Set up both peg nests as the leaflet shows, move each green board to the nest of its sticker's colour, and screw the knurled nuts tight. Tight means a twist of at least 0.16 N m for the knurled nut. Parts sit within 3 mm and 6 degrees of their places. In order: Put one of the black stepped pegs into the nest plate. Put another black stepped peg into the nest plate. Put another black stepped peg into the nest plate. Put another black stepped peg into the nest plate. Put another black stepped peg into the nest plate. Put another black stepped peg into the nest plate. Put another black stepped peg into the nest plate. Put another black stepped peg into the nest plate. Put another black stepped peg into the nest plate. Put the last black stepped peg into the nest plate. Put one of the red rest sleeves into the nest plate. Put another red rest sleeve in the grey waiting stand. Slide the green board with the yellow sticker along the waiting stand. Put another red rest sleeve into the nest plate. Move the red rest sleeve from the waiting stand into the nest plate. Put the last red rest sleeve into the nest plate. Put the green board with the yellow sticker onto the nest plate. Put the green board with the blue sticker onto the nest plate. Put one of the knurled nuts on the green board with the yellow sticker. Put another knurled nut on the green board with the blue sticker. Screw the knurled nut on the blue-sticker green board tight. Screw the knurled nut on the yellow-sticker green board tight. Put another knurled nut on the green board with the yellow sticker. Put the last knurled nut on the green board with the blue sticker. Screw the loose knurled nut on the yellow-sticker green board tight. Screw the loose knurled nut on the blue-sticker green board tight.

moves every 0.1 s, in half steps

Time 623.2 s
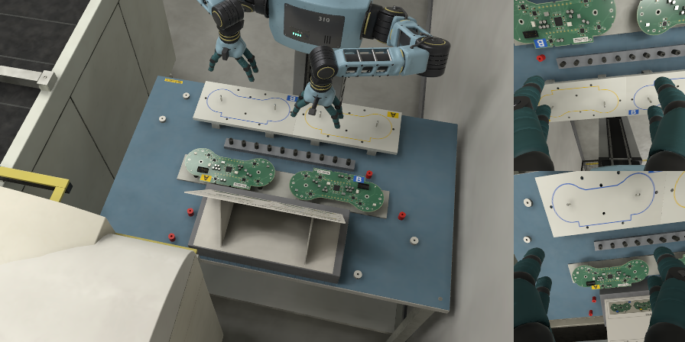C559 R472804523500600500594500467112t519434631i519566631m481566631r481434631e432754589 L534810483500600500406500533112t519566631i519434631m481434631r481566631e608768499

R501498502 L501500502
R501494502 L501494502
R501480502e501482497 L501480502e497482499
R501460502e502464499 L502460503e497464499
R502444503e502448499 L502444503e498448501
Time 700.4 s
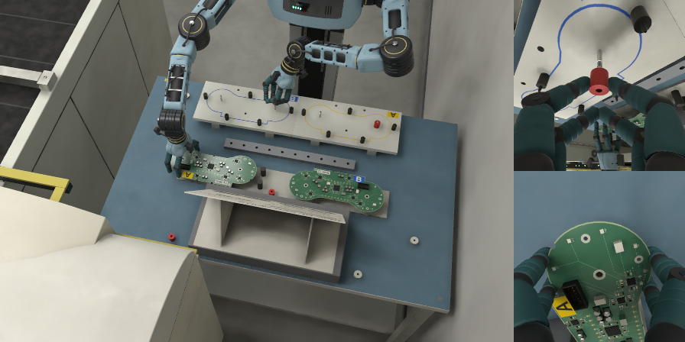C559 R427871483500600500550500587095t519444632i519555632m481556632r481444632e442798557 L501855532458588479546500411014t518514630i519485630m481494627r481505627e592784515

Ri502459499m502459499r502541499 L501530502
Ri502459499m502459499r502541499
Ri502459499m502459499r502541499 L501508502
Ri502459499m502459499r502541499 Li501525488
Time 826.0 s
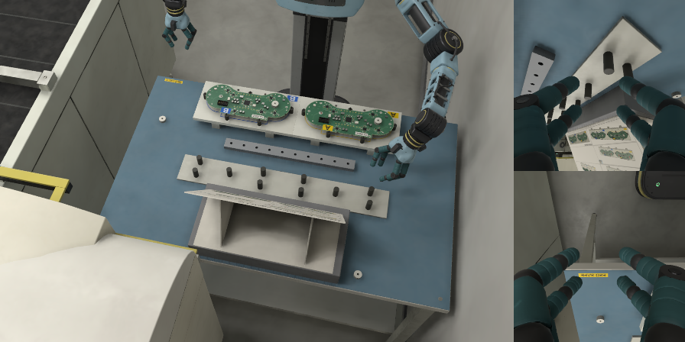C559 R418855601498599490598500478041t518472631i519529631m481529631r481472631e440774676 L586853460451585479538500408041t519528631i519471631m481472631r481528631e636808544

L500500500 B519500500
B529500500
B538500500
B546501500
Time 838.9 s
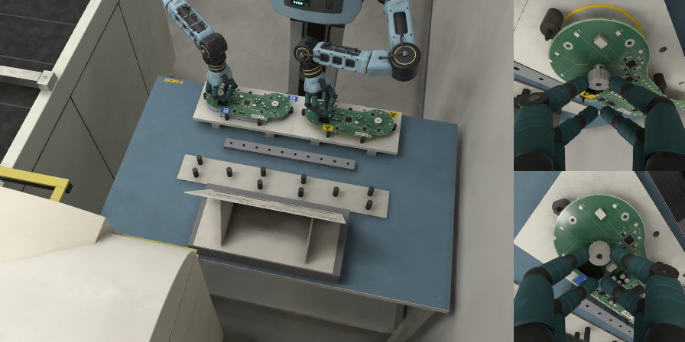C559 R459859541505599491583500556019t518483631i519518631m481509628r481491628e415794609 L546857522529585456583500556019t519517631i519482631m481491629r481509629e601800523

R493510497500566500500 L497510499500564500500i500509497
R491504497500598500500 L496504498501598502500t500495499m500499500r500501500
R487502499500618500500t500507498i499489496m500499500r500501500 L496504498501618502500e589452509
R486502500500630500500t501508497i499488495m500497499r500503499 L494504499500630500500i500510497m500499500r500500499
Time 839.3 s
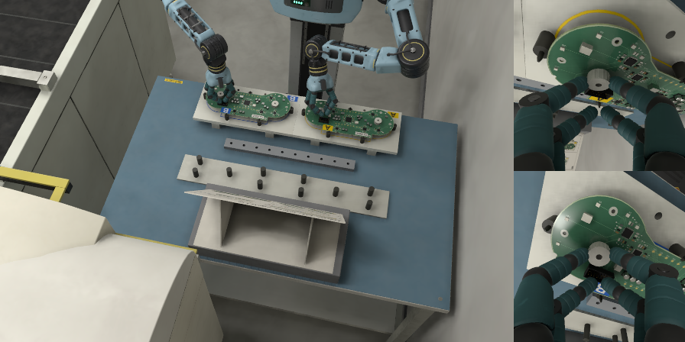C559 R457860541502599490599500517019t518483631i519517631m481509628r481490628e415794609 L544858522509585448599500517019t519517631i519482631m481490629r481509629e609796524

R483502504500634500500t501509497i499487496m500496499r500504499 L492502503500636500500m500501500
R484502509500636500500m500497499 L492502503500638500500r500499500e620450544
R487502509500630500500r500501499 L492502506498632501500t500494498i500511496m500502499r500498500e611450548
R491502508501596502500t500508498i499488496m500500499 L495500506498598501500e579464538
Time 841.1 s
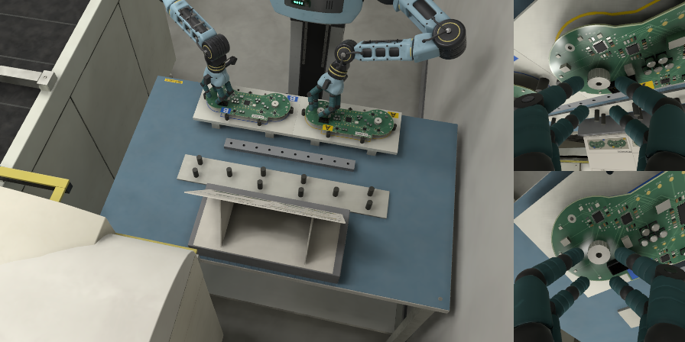C559 R454859542493599493577501436031t518476631i519524631m481520630r481480630e415795608 L542857523467586461577501437031t519524631i519476631m481479631r481520630e632785531

R515472494500386500500r500496501 L507474493519370492500m500497501r500503501e393504450
R518482495500370500500 L508484494522352492500
R520492498500364500500m500501500 L511492498522344497500r500501500
R523496501502362499500m500501500 L514498503523342501500m500499500r500501500
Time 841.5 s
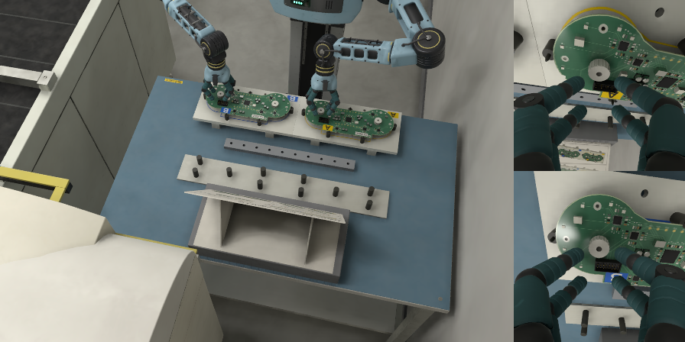C559 R457856541499600490600501499031t518476631i519524631m481523631r481477631e415794609 L544855521503592460600501509030t519523631i519477631m481477631r481523631e617787524

R521498505500362500500e499492498 L517498508522342507500e447538490
R521498510500362500500 L518500509522342511500e473534497
R518498512500362500500 L518502512519342516500e494532502
R517498515500360500500 L516502516514342520500e512532506
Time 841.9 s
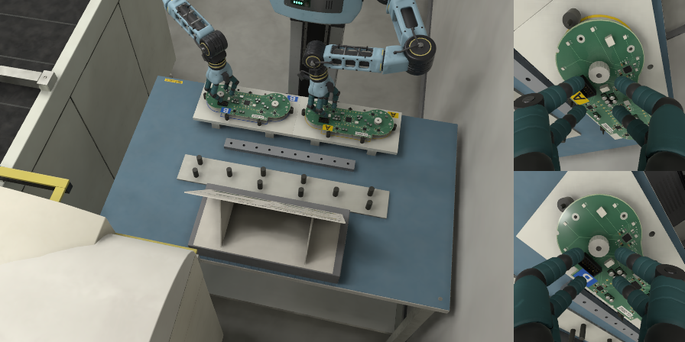C559 R460856542506600493574500567031t518476631i519524631m481523631r481477631e415793609 L547855523522596484558501581030t519523631i519477631m481477631r481523631e610793523

R514500517500360500500 L512502518510344522500e527532511
R511498519500360500500 L509502520504344524500e539530514
R508498522501362502500 L505504521500344524500e546526517
R505498521501368502500 L502504520496350522500
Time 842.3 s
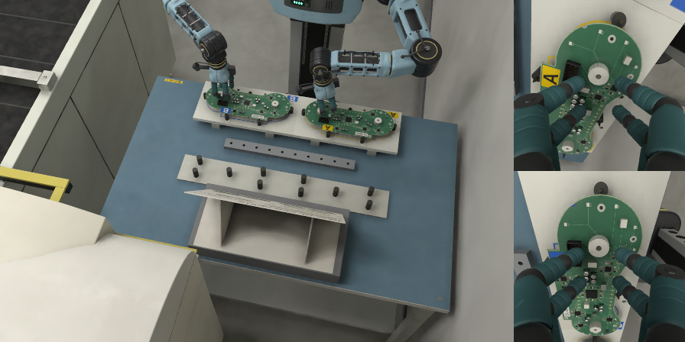C559 R461856545509600499509500600031t518476631i519524631m481523631r481477631e415793609 L548856526514599502478501597030t519523631i519477631m481477631r481523631e615798525

R504498517500404500500 L501502516494390516500
R502500511500444500500 L502500511497434509500
hold
hold
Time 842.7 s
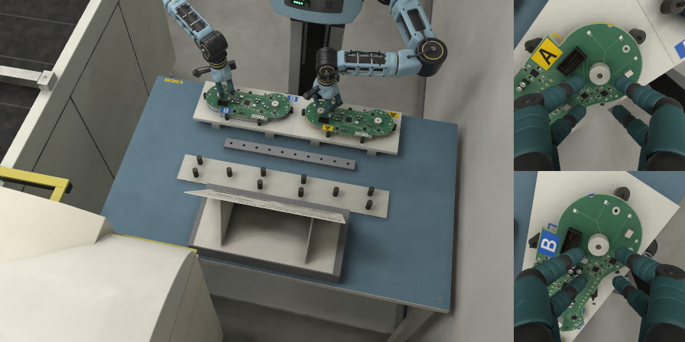C559 R461856546509600502476500597031t518476631i519524631m481523631r481477631e415793609 L547856528507600505443500582030t519523631i519477631m481477631r481523631e620800527

R501498502
L501500502
Rt500506500i500494500m500494500r500506500 L499500503500494500500t500494500i500506500m500506500r500494500
R501500502500502500500t500503499i500497499m500497499r500503499 L495500506500454500500t500497499i500503499m500503499r500497499
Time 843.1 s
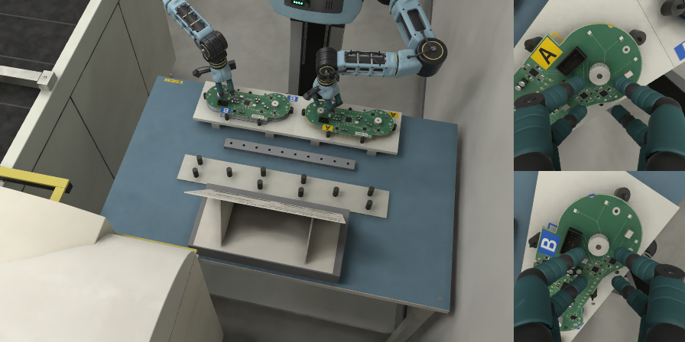C559 R461856546508600502475500597026t518479631i519521631m481521631r481479631e415793609 L547856528507600505441500580025t519520631i519479631m481479631r481521631e620800527

R503500501500504500500t500510497i500485495m500485495r500515495 L492500510500416500500t500490497i500515495m500515495r500485495
Rt500504500i500496500m500496500r500504500 L492500510500418500500t500495500i500504500m500505500r500495500
R503500501500504500500 L496500508500444500500t500497501i500502501
Rt500501502i500500503m500500503r500500503 Lt500499501i500500502m500500502r500500502
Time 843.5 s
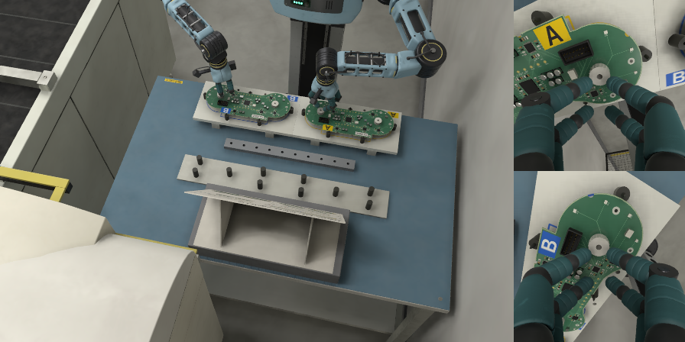C559 R461856546509600502477500597015t518484631i519516630m481515630r481485630e415793608 L546856529505600508415500552014t519515631i519485630m481485630r481515630e620802527

R501500502t500503500i500498501m500498501r500502501 L501502502t500498500i500502501m500502501r500498501
R501508502t500501500i500498500m500498500r500502500 L501510502t500492497i500511496m500511496r500489496
R500516500498508501500t500511495i500484493m500484493r500516493 L503518501500508500500t500499500i500502500m500501500r500499500
R501518494498550501500t501500500i500499500m500499500r500501500 L508518497500550500500t500494498i500510496m500510496r500490496
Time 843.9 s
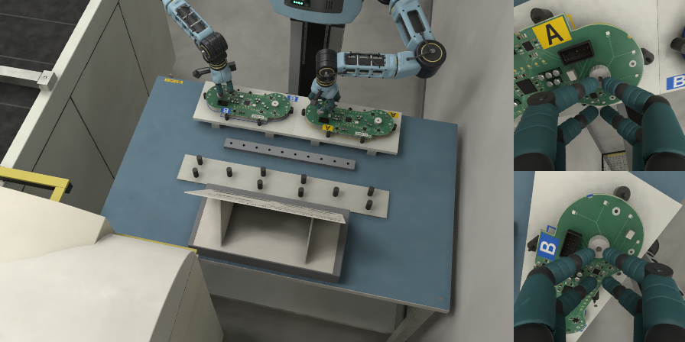C559 R461857546509600502480500598001t518491629i519508628m481507629r481493629e415793608 L546858529505600508415500552003t519510629i519491629m481491629r481509629e620802528

R501512487498598501500t500505498i500491496m500491496r500509496 L512512492500598500500t500503502i500496502m500497502r500503502e499486496
R498506482500636500500t500496503i500506503m500506503r500494503 L515508487500638500500t500498500i500504499m500504499r500496499
R494506480502656499500t500495503i500507503m500505502r500495502 L514508481500658500500t499498500i500505499m500506498r500494498
R489506481502664499500i500506503 L510508479501664497500t499499500i500504499m500505498r500495498
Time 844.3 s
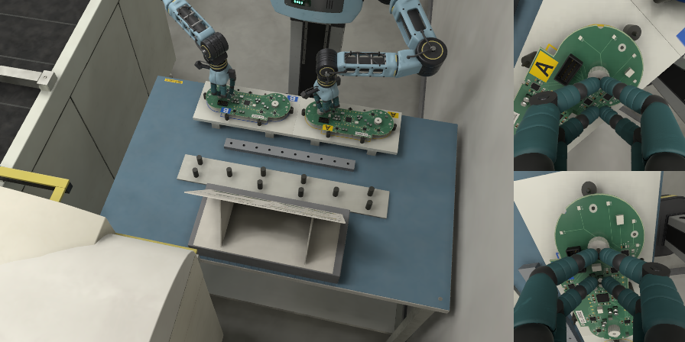C559 R461858543507600496547501588001t518491629i519508629m481511630r481489630e415794608 L548858527507600502468500595000t519507629i519494628m481494629r481506629e620800527

R484506484502666499500t501494503i500506503 L506506477501666497500t499501501i500501500m500501500r500499500e497480495
R480508489499668498500t501493504i500507503 L499506477501668497500i500499501e498476494
R478508493499668498500i500507503 L494506477501668497500t500502501i500498501m500499500r500501500
R476508500499668498500t501492503i500507503 L489506481499668498500t500503502i500497502m500499501r500501501
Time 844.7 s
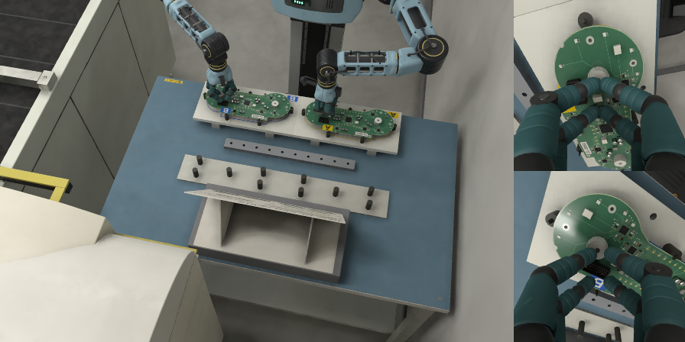C559 R458857540501600492598501519008t518490631i519514632m481512631r481488631e415794608 L547858523506600496554500584000t519507629i519494629m481492630r481508630e620797526

R473510504500668500500i500501500e498500501 L484506484499668498500m500498501r500502501
R475510510500668500500t501492503i500498499 L480506489499668498500t500504502i500496502
R476508514500668500500t501491503 L478506493499668498500
R480508521500668500500 L478506500497668499500m500499500r500501500e496486498
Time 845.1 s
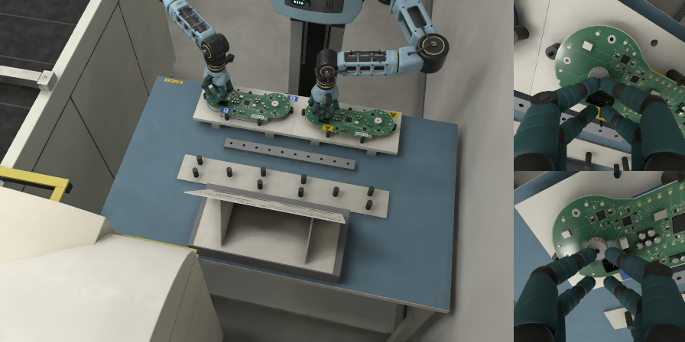C559 R454857541494600494576501435007t518490630i519513631m481513631r481488631e415795608 L544858521500600492599500511000t519507629i519494629m481491630r481509630e620794526

R484508526498668501500t501490503 L477506506497668499500m500499500r500501500e498482497
R490508528498666501500 L479506512497668499500i500495502
R496508529498666501500t501490503 L481506515498668501500r500501500
R503508529500666500500t501490503 L485506520498668501500m500499500
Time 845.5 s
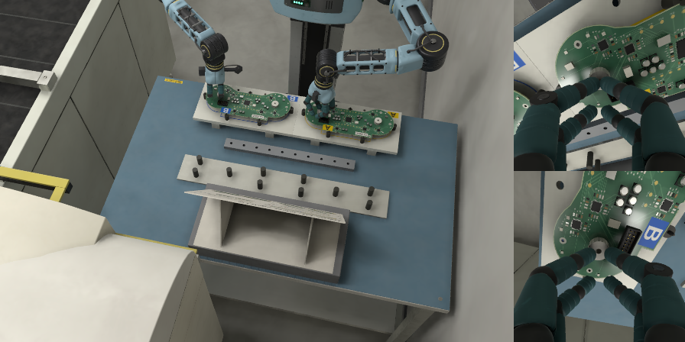C559 R452857544492600500508500400008t519489630i519513631m481513631r481488631e415795608 L541858522495600494578500437000t519508629i519493629m481490630r481510630e619792526

R508508529500668500500t501489503e502502499 L489506522498668501500
R513508525501668502500t501492503e501498497 L495506525498668501500
R515504521501668502500t500503499e502502496 L500506524500668500500t499504502m500499500r500502500
R519504516503666501500t499507498e500504500 L505506525501668502500
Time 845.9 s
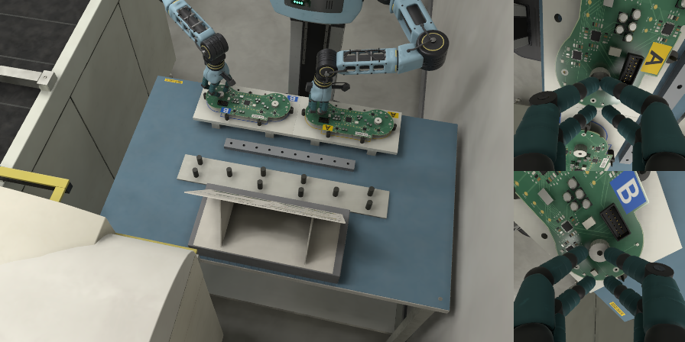C559 R454858548495600506420500440015t519482633i519513631m481513631r481487631e415795608 L539858526492600501488500401000t519508629i519493629m481489630r481511630e619791525

R522504514503666501500t499507498e500504500 L510506525501668502500
R523504509502666499500 L513506523501668502500r500499501
R523504506502660499500 L516506520501658502500r500500501
R517504503502618499500t500502499 L513506515501618502500
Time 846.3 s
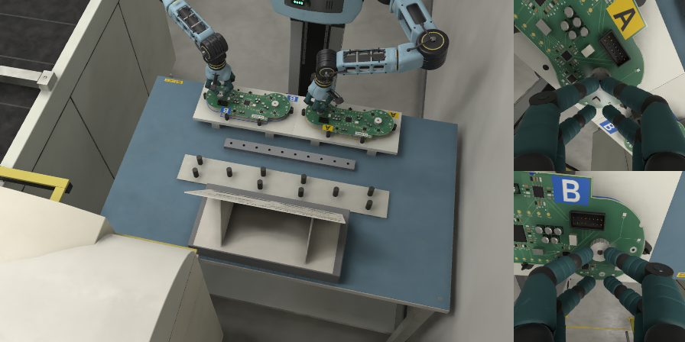C559 R458858549502600507403500523010t519486632i519512630m481513631r481488631e415796609 L541858528496600506417500445000t519508629i519492629m481489630r481511631e619790525

R511504502502570499500i500500501
L505506507
L502506506503512501500
hold
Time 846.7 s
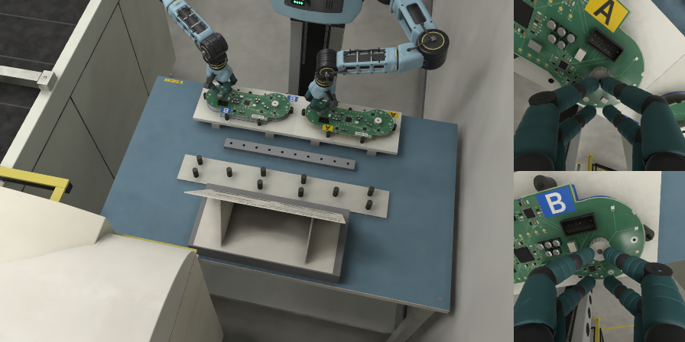C559 R459858549504600507410500543008t519488631i519512631m481513631r481488631e415796609 L542858529497600507407500463000t519509629i519492629m481489630r481512631e619789525

Ri500501501
hold
R501504504502492499500t500501500 L499506503503492501500e497498499
R495494506502450499500i500501502 L494496499503450501500
R487486506503402501500 L489488495503402501500
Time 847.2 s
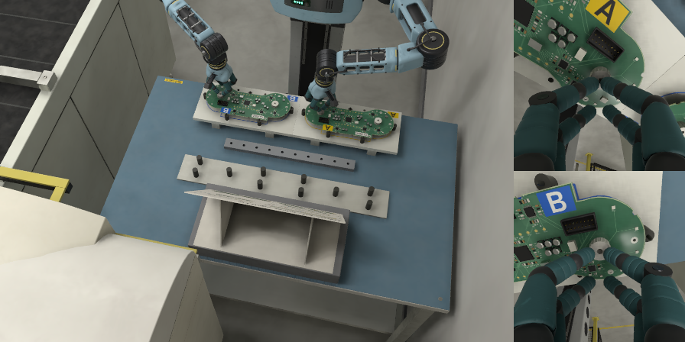C559 R458858549503600507407500537008t519488631i519512631m481513631r481488631e415796609 L542858529497600507409500458001t519509630i519492629m481489630r481512631e619789525

R481486504502362499500 L488486489501364502500
R480488499500344500500t500499500i500501500 L487490485500344500500i500497501m500499501r500501500e500498500
R479494495500338500500i500500499 L492494481500338500500e500500500
R482498491500336500500 L495498479500336500500e497502499
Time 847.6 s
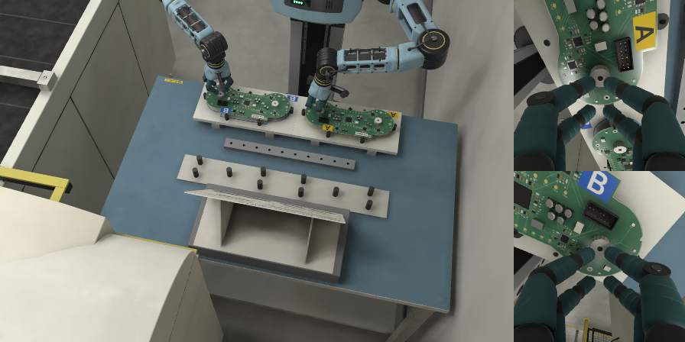C559 R455856549497600508407501462009t519488631i519513632m481513631r481487631e415795609 L540856527492600503464500407008t518512631i519488631m481488631r481512631e619789525

R484498487501334502500 L501498477500334500500e500504500
R489498484501334502500 L507500478500334500500e500502500
R494498480500334500500 L511500480498334501500
R498500480500334500500 L516500484498334501500
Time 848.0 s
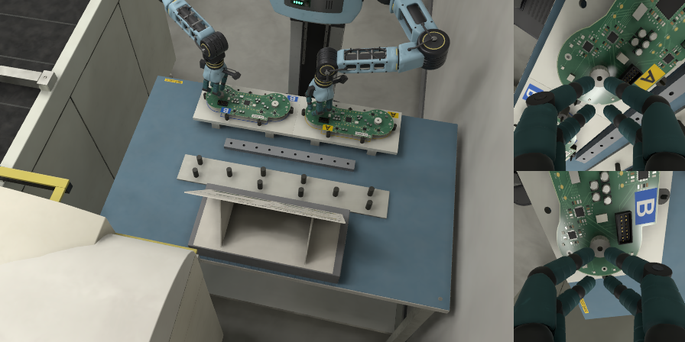C559 R453856546492600503471501404009t519487631i519513631m481513631r481487631e415795608 L540856523493600496550500413008t518512631i519487631m481488631r481513631e619790525

R502500479500334500500 L520500486498334501500
R508500480498334501500 L523500491500334500500
R514500481498334501500e499494498 L524500496500334500500e500506500
R518498483500334500500e497490499 L524500500500334500500
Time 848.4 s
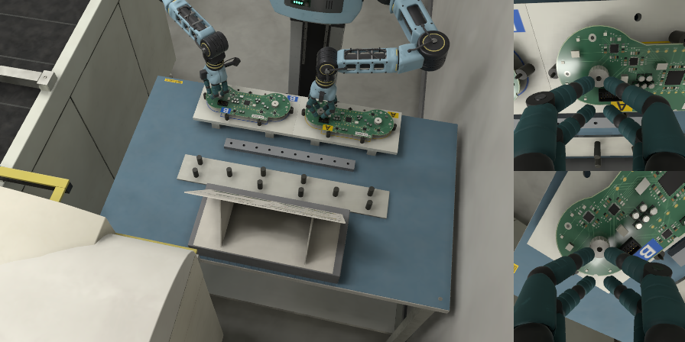C559 R453856543493600495557500418009t519487631i519513631m481513631r481487631e415795609 L543856521499600492599500485008t518512631i519487631m481488631r481513631e620792526

R521498488500334500500 L523500506498334501500
R524498493500334500500 L522498511500334500500
R525500497500334500500 L521500517500334500500
R527500503500334500500 L518500519500334500500
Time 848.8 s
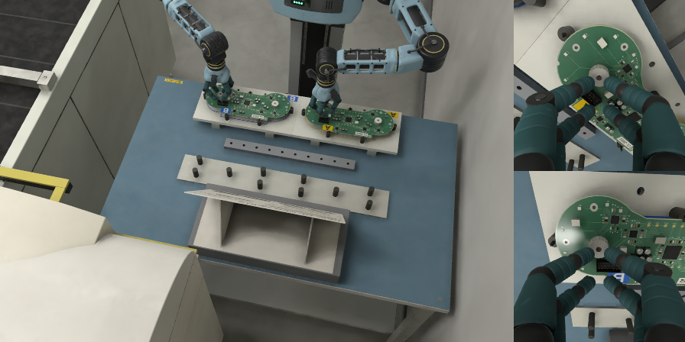C559 R457856541499600492600500493009t519487631i519513631m481513631r481487631e415794608 L546856522506600494574500568008t518512631i519487631m481488631r481513631e620793526

R523500509500334500500 L513500523500334500500e497518502
R522498514499334498500 L507500524499334498500e498514501
R520498518499334498500 L503500525499334498500e498512501
R515498521499334498500 L498500526500334500500e499516503
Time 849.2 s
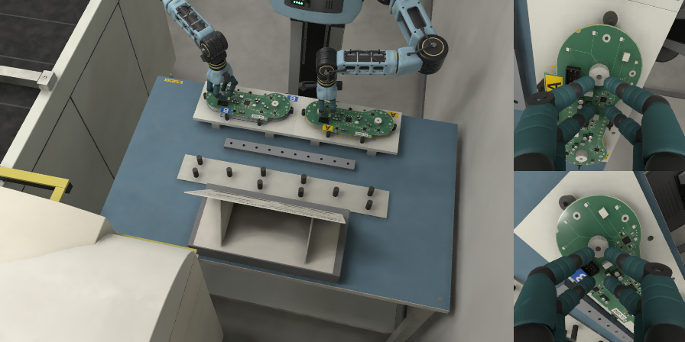C559 R460856542506600495568500573009t519487631i519513631m481513631r481487631e415793609 L548856525509600500493500600008t518512631i519487631m481488631r481513631e619796526

R510500522500334500500 L491500523500334500500e502518503
R506500523500342500500 L489500520500342500500e502516503
R504508517500384500500 L490510514500384500500e499514503
R502518511499440498500 L496518508500440500500e499514503
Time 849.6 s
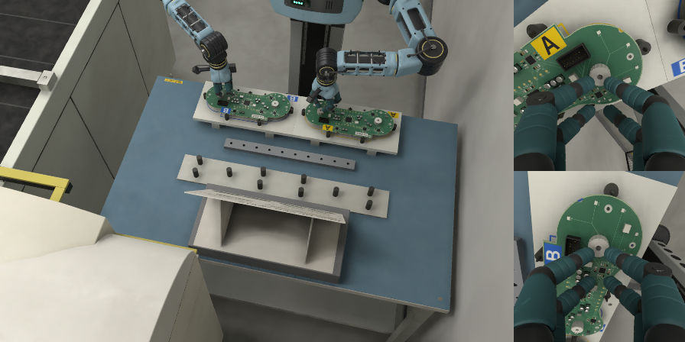C559 R461856545508600501491500600009t519487631i519513631m481513631r481487631e415793608 L546857528506600507421500562008t518512631i519487631m481488631r481513631e620798527

R502518499500520500500 L503518501500522500500e500504500
R500512490500588500500 L510512493500588500500
R498506482500634500500 L514508485500634500500
R494506480500656500500 L514506481500656500500t500502501
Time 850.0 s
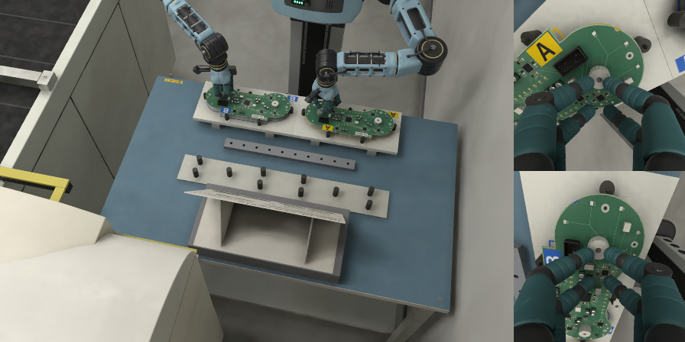C559 R461858544508600498517500599009t518487631i519512631m481513631r481487631e415794608 L547858528507600505440500580008t518511630i519487631m481488631r481513631e620798527

R489506481500664500500 L510506479499666498500i500501500
R484506484500668500500e500500500 L504506478501668497500e497482495
R480506489500668500500 L497506478501668497500e497482495
R478506493499670498500t501501501 L494506480501668497500e497478495
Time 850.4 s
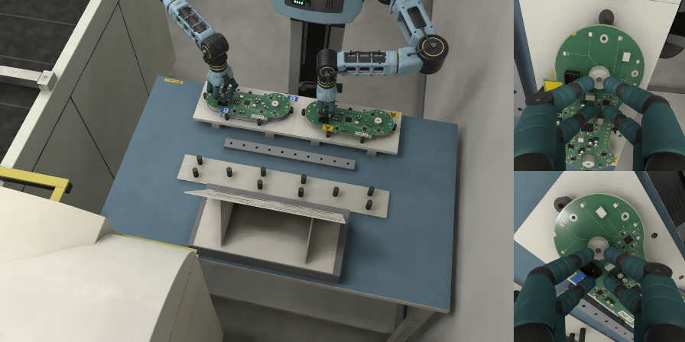C559 R459858541503600493586501550009t518487631i519512631m481513631r481487631e415794608 L548858524508600498523500597008t518511630i519487631m481488631r481513631e620796526

R476506500499670498500 L488506482499670498500t500503501e498484497
R476506504499670498500 L484506487499670498500e498484497
R478506510500668500500 L482506491499670498500e496488498
R481506515500668500500 L479506495499668498500t501503502e496488498
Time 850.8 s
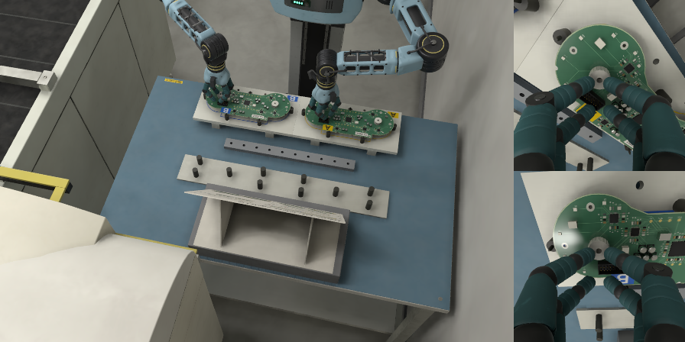C559 R455858541496600492593501464008t518488631i519513631m481513631r481487631e415795608 L545858521503600492590501543008t518512630i519487631m481488631r481513631e619793526

R485506520500668500500 L480506502499668498500e496488498
R487506523500670500500t501499500 L480506506499668498500t501503502e499490498
R494506526500670500500 L481506511498670501500t500504502i500500501e497492499
R498506526500670500500t501498501 L482506512498670501500e497494499
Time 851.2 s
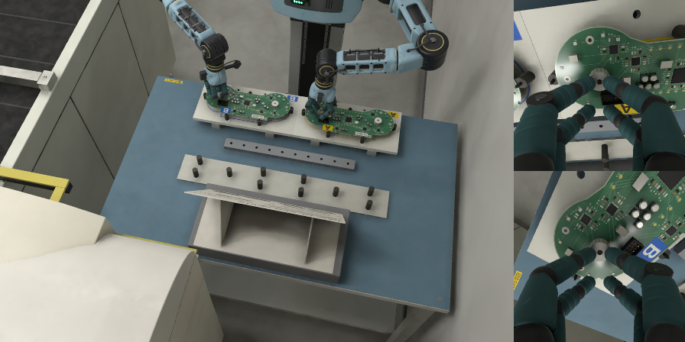C559 R453858544492600498530500404008t519489631i519513631m481513631r481487631e415795608 L542858521496600493590500456007t519511631i519488631m481488631r481513631e619791525

R503506525499668503500t501497501 L485506517498670501500e497494499
R505506525501668502500 L489506520498668501500e497494499
R511506524501668502500t500497501i500499499 L493506522500668500500t500505502e499494498
R515504521501668502500 L497506524501668502500i500498501e499492498
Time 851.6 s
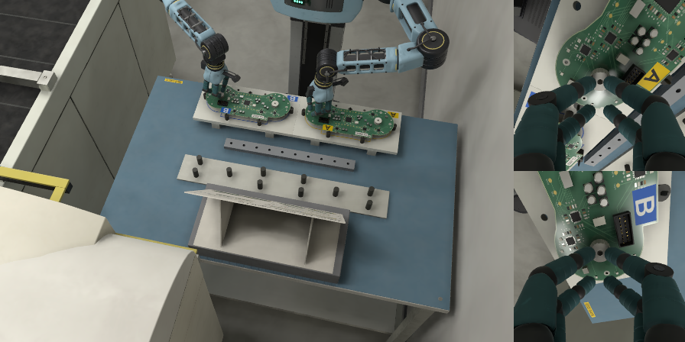C559 R453858547494600505444500417009t519488631i519513631m481513631r481487631e415795608 L540858524492600498522500402007t519512631i519489631m481488631r481513631e619789525

R520504518501668502500i500498500 L503506525501670502500t499505501
R522504514503668501500 L509506523501670502500
R523504509502668499500 L513506523501670502500
R522504504502660499500 L515506519501660502500e494496499
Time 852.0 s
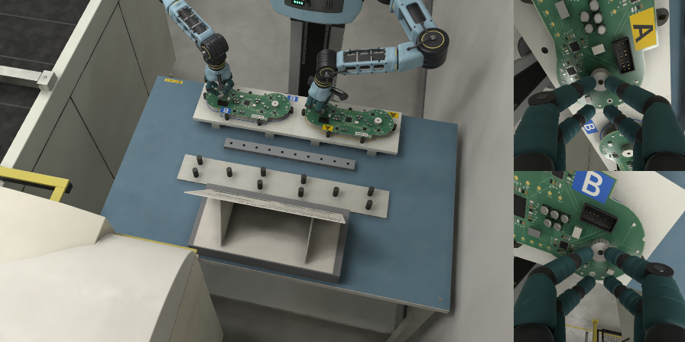C559 R457858549499600508400500492010t519486632i519513631m481513631r481487631e415797608 L541858528494600505437500422008t519513631i519489631m481488631r481513631e619788525

R517504503502620499500t499500500 L512506514501618502500i500497501
L508506509501570502500
R507504503t499501499 Li500497500
Ri500500501 Lt500501501
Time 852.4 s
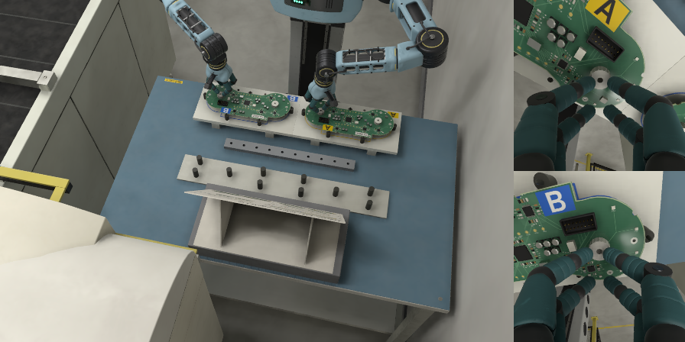C559 R458858549504600507409500541009t518486632i519511630m481513631r481487631e415796609 L542858529497600508407500462012t518516632i519488631m481488631r481513631e618787525

Rt500502499 Lt500499500i500497501
hold
Ri500501501 Lt500498500
R502502503502490499500 L501502502500490500500t500498500
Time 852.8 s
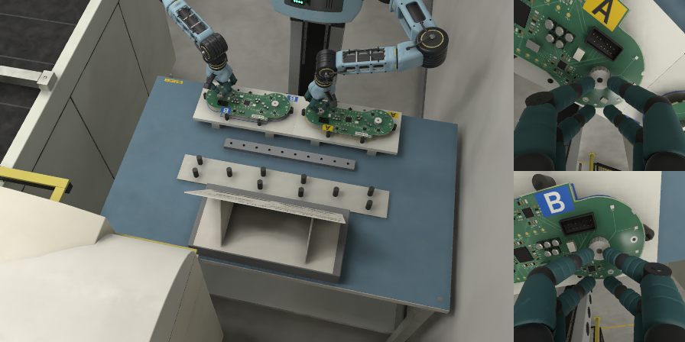C559 R459858549504600507409500542008t518487631i519511631m481513631r481487631e415796609 L542858529497600508407500464012t518515632i519488631m481488631r481513631e618787525

R496494505502448499500 L496494498500448500500t500497499
R487486506500400500500 L491488494500400500500
R482486502500362500500i500501501 L489486488501362502500e506496501
R478488500500344500500e499494496 L489490484501344502500i500501500
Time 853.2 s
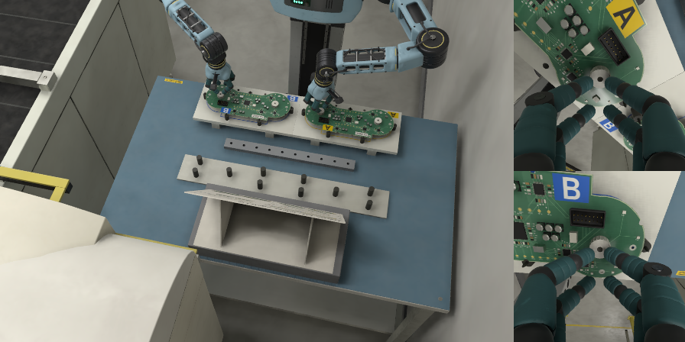C559 R457857549501600508400500503009t518488631i519513632m481513631r481487631e415796609 L540857528494600506429500430011t518513631i519486632m481488631r481513631e619788525

R479494495500338500500e500492493 L492494481501336502500
R480496489500336500500i500500499 L495496479500334500500
R484500484500334500500 L502500479500334500500
R488500482500334500500 L507500478500334500500
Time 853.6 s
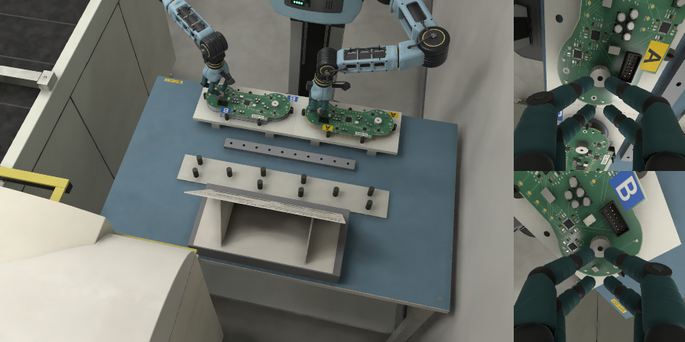C559 R454856548494600506434501425009t518488631i519513631m481513631r481487631e415795608 L539856525492600499509500400010t518513631i519487632m481488631r481513631e619787525

R494500480500334500500 L511500480500334500500
R498498480498334501500 L515500483500334500500
R504498478498334501500 L521500488500334500500
R508498480498334501500 L523500491498334501500e500506500
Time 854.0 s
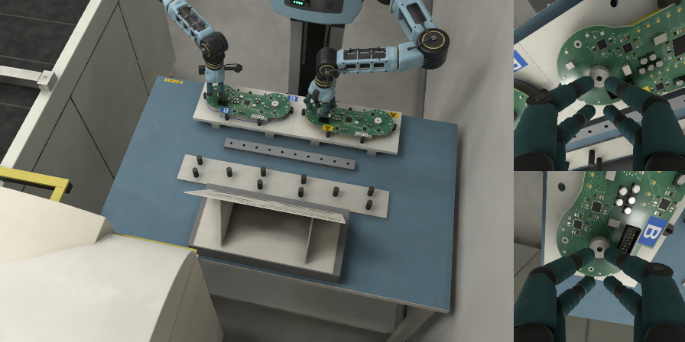C559 R452856544492600499517500401009t518488631i519513631m481513631r481487631e415795609 L541856521496600493584500445010t518513631i519487632m481488631r481513631e619789525

R514500481498334501500e501496497 L525500497498334501500
R519500485500334500500e499494498 L526500502498334501500
R521500488500334500500e499492498 L523498506500334500500
R524498493500334500500 L522500511500334500500
